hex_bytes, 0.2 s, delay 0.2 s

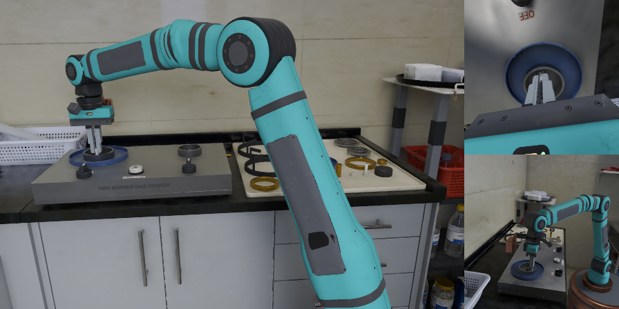R -401 296 1013, 0 100 0, -99 0 -10, 6. Camera 402, 0 30 95, 100 2 0

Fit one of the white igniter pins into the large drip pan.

8007FF8007F37FE800DA0
